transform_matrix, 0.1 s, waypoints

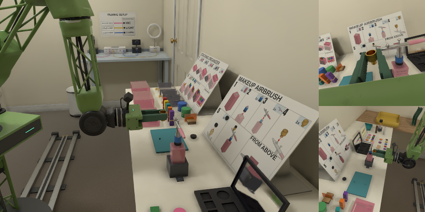R 850 70 183, 92 40 0, 40 -92 0, 25. Base. Camera 1017 -664 515, -24 90 -37, 97 25 0
matrix: 0.000 0.403 0.915 0.850 0.002 -0.915 0.403 0.070 1.000 0.002 -0.001 0.183; gripper: 0.025
base: 0.000 0.000 0.000

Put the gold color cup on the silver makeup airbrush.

matrix: 0.000 0.413 0.911 0.870 0.017 -0.911 0.413 0.059 1.000 0.015 -0.007 0.215; gripper: 0.000
